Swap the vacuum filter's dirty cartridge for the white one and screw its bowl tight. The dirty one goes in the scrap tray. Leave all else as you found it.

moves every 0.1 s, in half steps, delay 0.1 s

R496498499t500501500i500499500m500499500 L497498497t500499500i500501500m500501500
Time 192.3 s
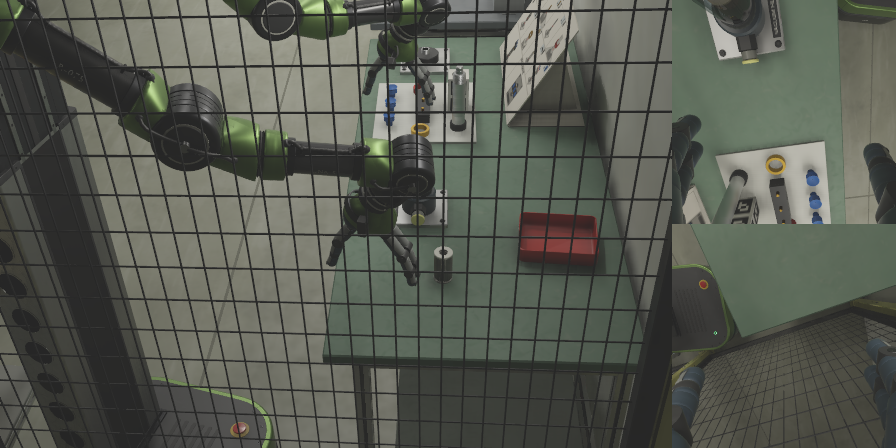C539 R500751535500600500594500467126t500425646i512574647m488574647e434669524 L519751682500600500406500533126t500575645i512426647m488426647e456679645

R503494500501496496500t500509500i500491500m500491500 L505494494500504497500t500491500i500509500m500509500
R516490501504488487500t500512500i500488500m500488500 L516488488500508494500t500488500i500512500m500512500
R537484501507474474500t500511500i500489500m500489500 L540478474498520487500t500489500i500511500m500511500
R559476500511456458500t500510499i500490499m500490499 L564466458498532482500t500489500i500511500m500511500
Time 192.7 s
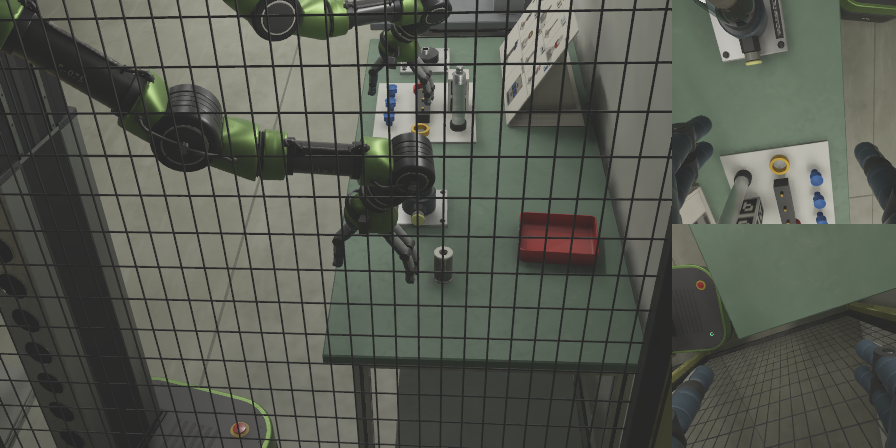C539 R502750535503600501595497470112t500435646i512564647m488564647e434669524 L521750681501600500407501536113t500566646i512436647m488436647e456679645

R568472499511440448500t500511500i500489500m500489500 L588456444499542475500t500489500i500511500m500511500
R561470498510426444500t500511500i500489500m500489500 L603448434498548469500t500489500i500511500m500511500
R540472498504416447500t500512500i500488500m500488500 L603448421500554467500t500489500i500510500m500510500
R517474496499408450500t500511500i500489500m500489500 L596452409500558470500t500495500i500504500m500503500
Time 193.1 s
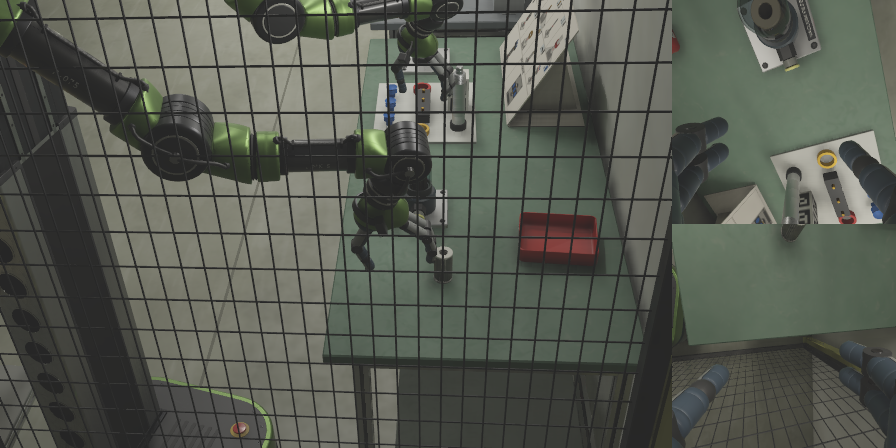C539 R513746536527595513596473500087t500447646i512551647m488551647e430673524 L535744673514599497418514555087t500553646i512448647m488448647e458678641

R493478493492406458500t500511500i500489500m500489500 L578462392500562473500t500483499i500513500m500513500
R471480490488404465500t500501500i500499500m500499500 L560470376499566477500t500497500i500503500m500503500
R451482483483404471500t500510499i500492499m500492499 L539478363498568482500t500484498i500513499m500514499
R434482478478402477500t500504500i500496500m500496500 L524484357499570486500t500506500i500497500m500497500
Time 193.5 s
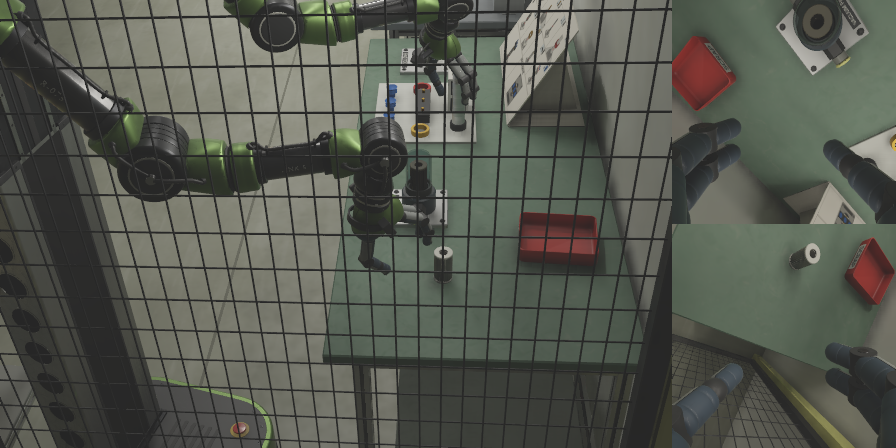C539 R513743535538588527575453547068t500457646i512542647m488542647e420681523 L549738656525596489444524579068t500542646i512457647m488457647e459679634

R418482469471402485500t500505500i500495500m500495500 L508492354501570487500
R405482463466404491500t500509499i500493500m500493500 L494498352501570490500m500493500
R393480452462406498500t500521495i500484497m500484497 L478502354502572491500
R382478443459408504500t500499500i500499500m500499500 L464506355504572493500
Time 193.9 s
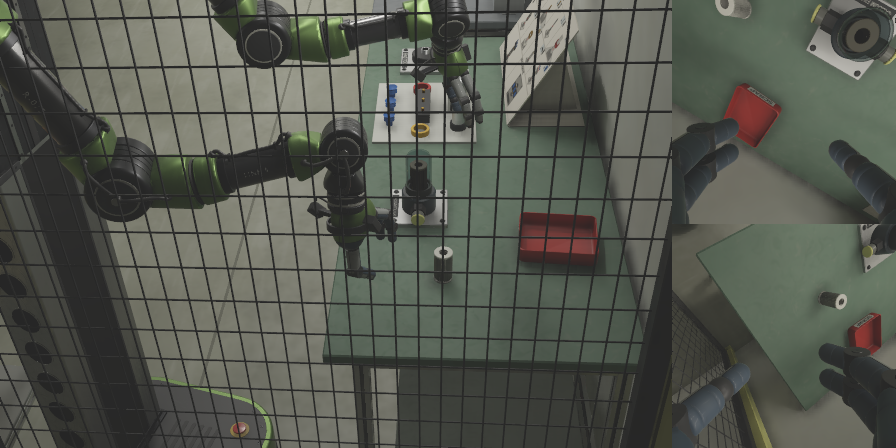C539 R501740531530590532535458584051t500466645i512535647m488535647e405689523 L551737632525595480479526594074t500546646i512455647m488455647e454683626

R378474436457412509500t500493501i500504500m500504500 L451508360505572494500
R377470430454418512500 L440512363505572497500
R381466428454428515500 L429514369507572498500
R389462429457436518500 L418516375508572500500
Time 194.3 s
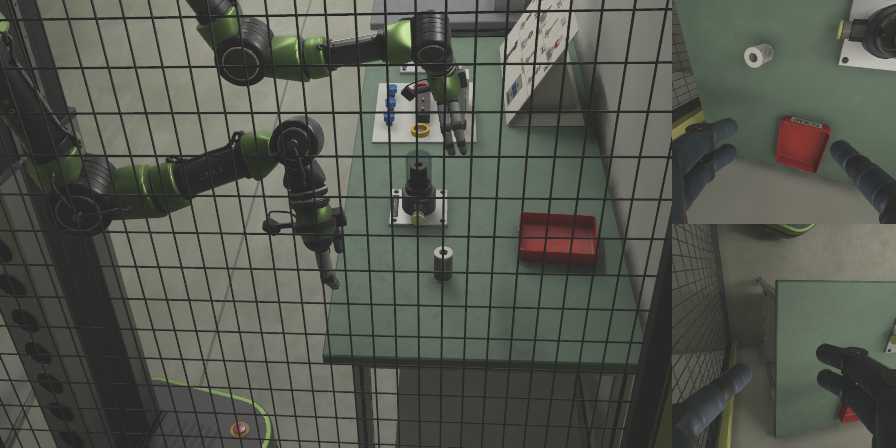C539 R482736520513597520492481598053t500464645i512535646m488535646e390695522 L543739610518595474518523596076t500547646i512455647m488454647e445688620

R405464438463448518500 L407516382510572498500
R428472451471462514500 L400516386510574498500
R453482469481476510500 L392516395513574498500
R474490484 L386516406514576499500
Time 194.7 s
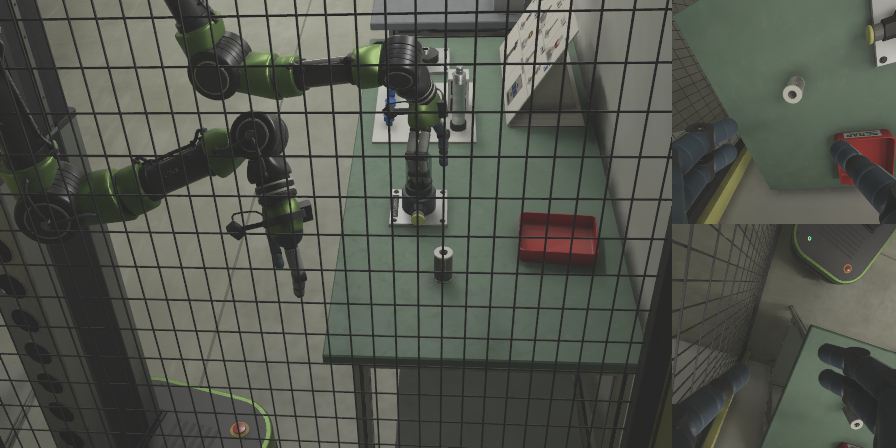C539 R467731510502600503466498594055t500463645i512535646m488535646e378697521 L529742591508596474554517582076t500547646i512455647m488454647e434693616

L377516416515578498500
L371514425517580496500
L365510432518582498500
L361506439520584496500
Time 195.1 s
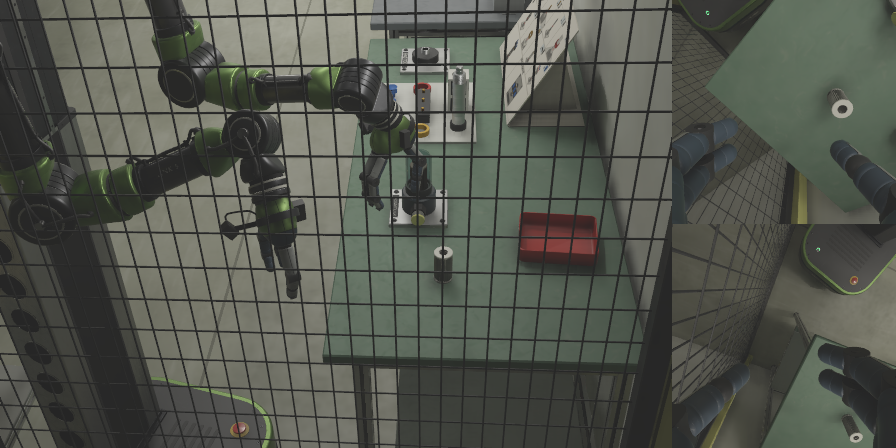C539 R465730509500600500463500593055t500463645i512535646m488535646e375698521 L510744577500598482584510553076t500547646i512455647m488454647e420696616

L359502451521584495500
L362498462521584492500
L380494472518574492500
L406494482514560494500
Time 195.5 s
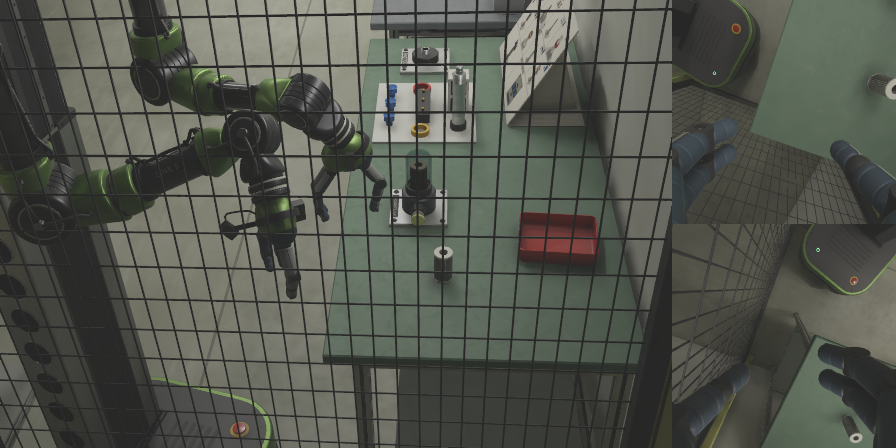C539 R465730509500600500463500593055t500463645i512535646m488535646e375698521 L488745570498600495599503511076t500547646i512455647m488454647e406698622

L439496491508540497500
hold
L486498498
L496498499500502500500
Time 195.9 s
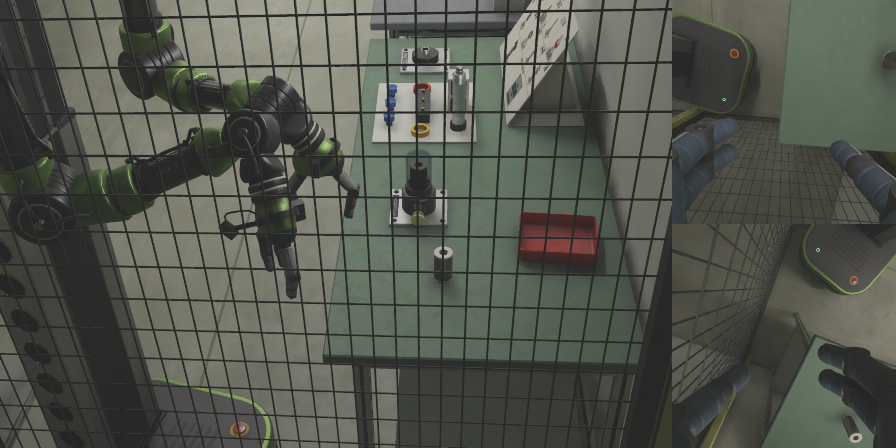C539 R465730509500600500463500593055t500463645i512535646m488535646e376698521 L479744568500600500599500489076t500547646i512455647m488454647e399698628

L497498500
hold
hold
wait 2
R497498500 L497498500
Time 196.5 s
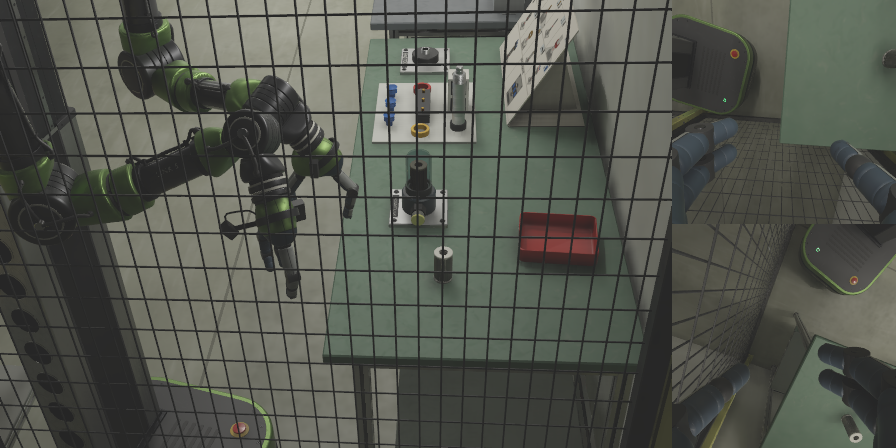C539 R465730509500600500463500593055t500463645i512535646m488535646e375698521 L478744568500600500599500489076t500547646i512455647m488454647e398698629

hold
R496498502
hold
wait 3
B501503501
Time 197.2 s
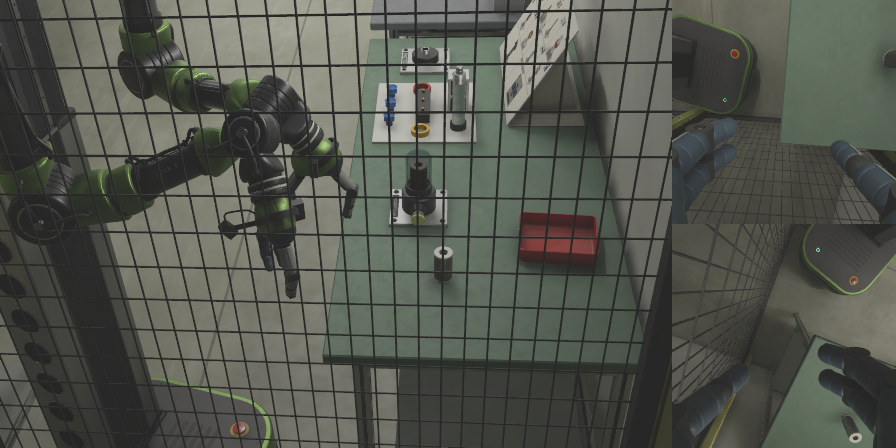C539 R465730509500600500463500593055t500463645i512535646m488535646e375698521 L478744568500600500599500489076t500547646i512455647m488454647e398698629

B503511505
B507521510
B510532515
R506498511499500501500 B513542519
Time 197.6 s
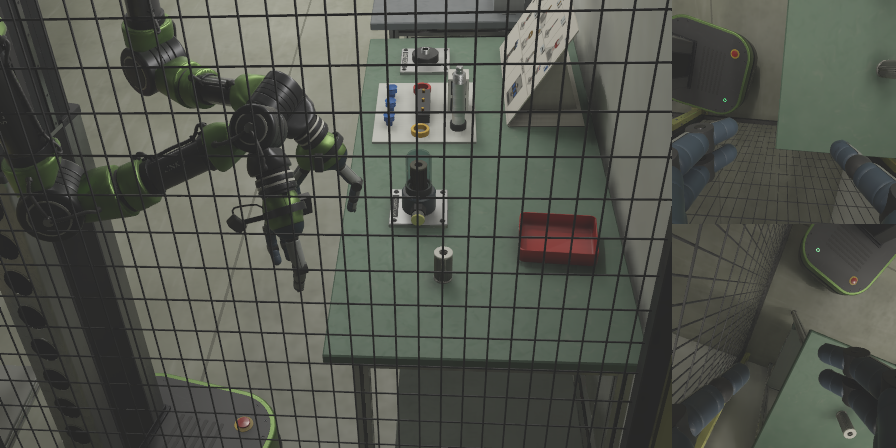C539 R469730515500600501461500592055t500463645i512535646m488535646e379698525 L481744574500600500600500491076t500547646i512455647m488454647e400698633

B515550523
B517556526
B518561528
B518564529
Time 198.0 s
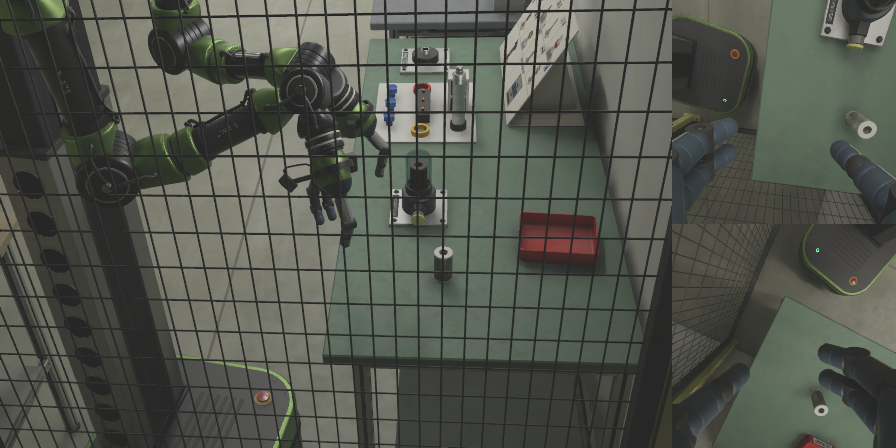C539 R488730542500600500454500589055t500463645i512535646m488535646e395698543 L496744602500600500600500498076t500547646i512455647m488454647e409698652

B518564530
B518562529
B518559528
B516555525
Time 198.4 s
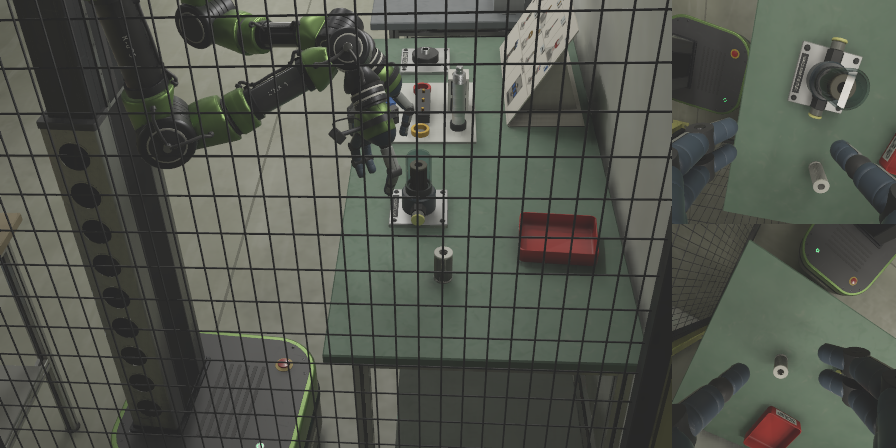C539 R507730576500600500447500585055t500463645i512535646m488535646e414698569 L509744636500600500600500506076t500547646i512455647m488454647e419698679

B514548522
B512539518
B509529514
B506519509
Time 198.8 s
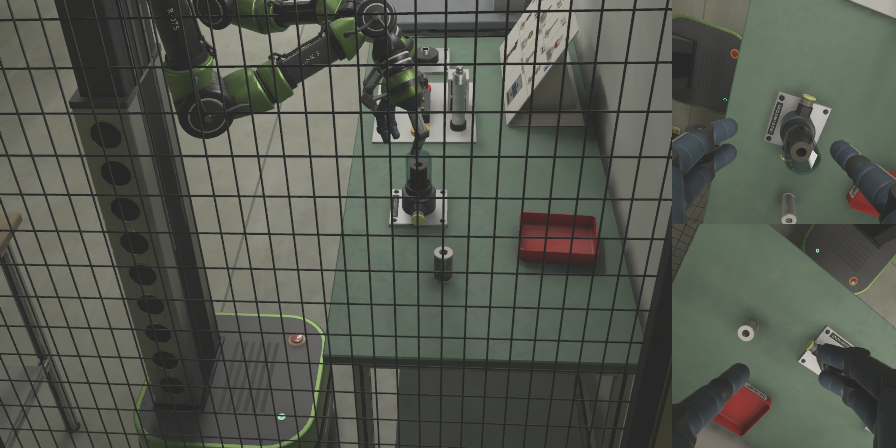C539 R518730602500600500442500581055t500463645i512535646m488535646e427698590 L517744662500600499599501513076t500547646i512455647m488454647e424698700

B503509504
hold
L497498495
hold
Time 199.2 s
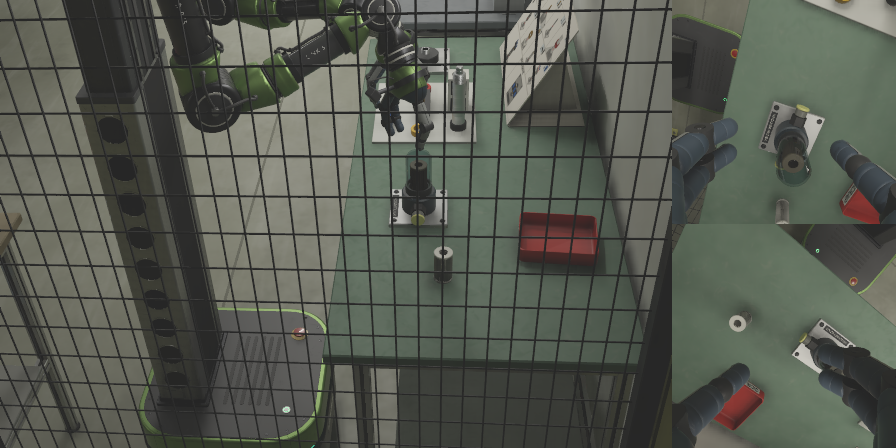C539 R520730606500600500441500581055t500463645i512535646m488535646e430698595 L518744666500600500599500514076t500547646i512455647m488454647e426698705

hold
hold
R498500489500498500500 L503504493500506500500t500497500i500503500m500503500
R498502468500496500500 L509510477500512500500t500496500
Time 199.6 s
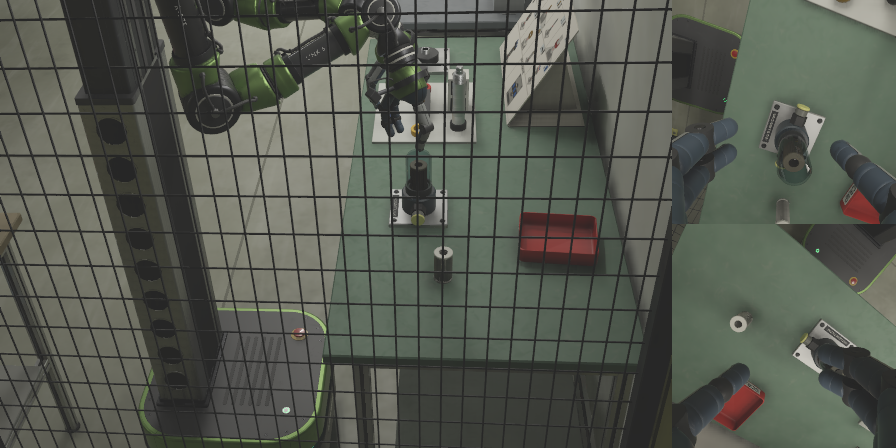C539 R520730605500600500441500581055t500463645i512535646m488535646e430698595 L518744666500600500599500514076t500547646i512455647m488454647e426698705

R495504431500492500500 L518522452500524500500t500484498i500512499m500512499
R493506399500490500500 L527532429500536500500t500496500i500503500m500503500
R493508375499486498500 L535542412500546500500t500484498i500513499m500513499
R493510363499484498500 L539548404499550498500t500506501i500496500m500497500
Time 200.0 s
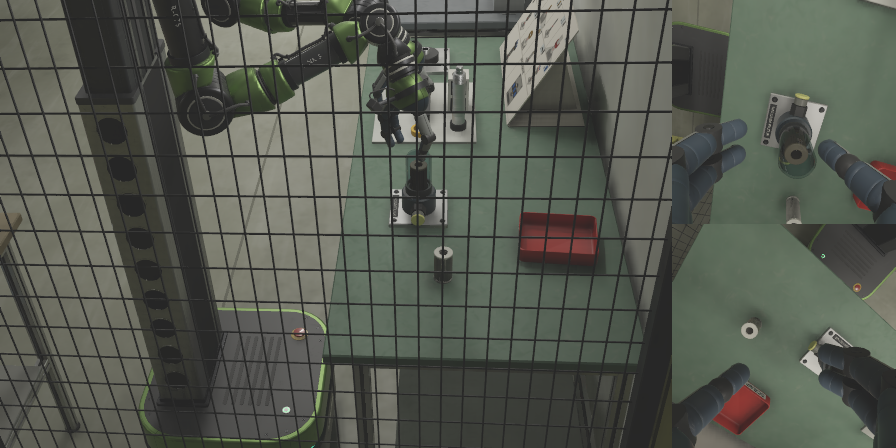C539 R520731595499600500437499578055t500463645i512535646m488535646e428698593 L522748659499600500600501500059t500537645i512462647m488461646e429698703

R493510363499484498500 L537558411499546498500
R493510370499484498500 L529566425499540498500i500493500
R494506394499488498500 L520572451499528498500
R494504422497492499500 L508574473
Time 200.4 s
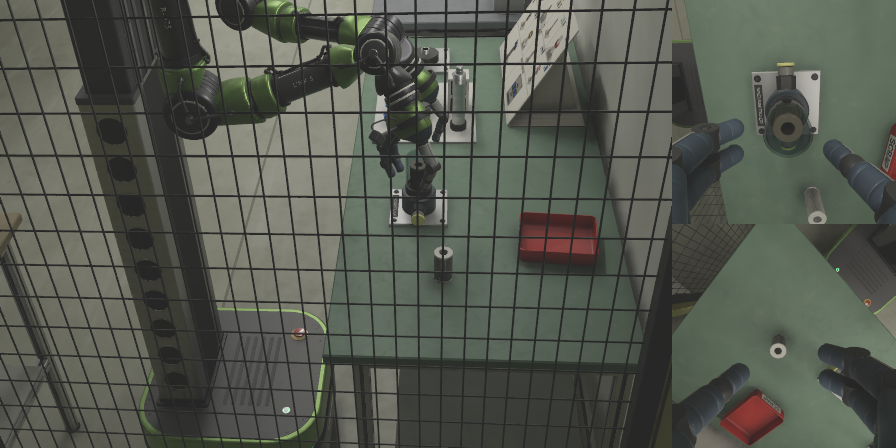C539 R519733574500600501431499572055t500463645i512535646m488535646e424698592 L527757645499600501597501476065t500542646i512459647m488459646e438698697

R496502455 L502574492
R497500478497498499500 L499574498
L498570501
L498564501
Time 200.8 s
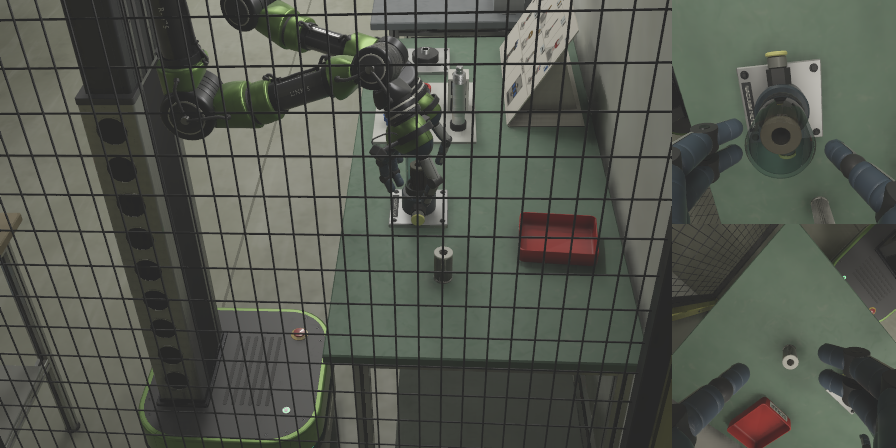C539 R519733566500600500429500570055t500463645i512535646m488535646e424698592 L528769642500600501596500471067t500542646i512459646m488459646e441697695

L498552501
L498538501
L498522501
R497498502
